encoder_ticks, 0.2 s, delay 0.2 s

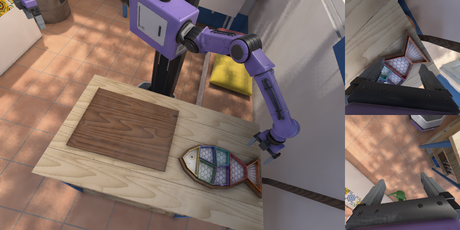R joints 150 4 -26 90 31 -72 -10, 506 -431 222, 0 0 -100, 0 100 0, 94. L joints 156 49 -64 63 24 -65 -81, 248 812 155, 7 13 -99, 38 91 15, 94. Torso joints 676. Base. Camera 808 563 879, -49 -20 -85, -62 76 19
3752,2095,1749,3075,2399,1232,1929,94,3826,2607,1320,2765,2315,1307,1131,94,676,0,0,2048

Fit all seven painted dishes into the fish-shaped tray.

3751,2095,1749,3075,2399,1232,1929,94,3824,2576,1300,2796,2346,1304,1115,94,676,0,0,2048
